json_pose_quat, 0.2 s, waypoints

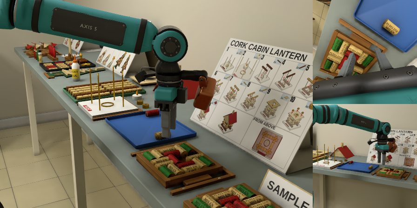R 542 -284 70, 0 0 -100, 74 67 0, 50. Camera 49 -1037 431, 49 81 -31, 86 -52 0
{"arm": {"position": [0.542, -0.284, 0.070], "rotation": [0.001, 0.405, 0.914, -0.001], "gripper": 0.050}}

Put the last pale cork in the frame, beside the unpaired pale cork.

{"arm": {"position": [0.564, -0.230, 0.066], "rotation": [-0.001, 0.631, 0.776, 0.003]}}
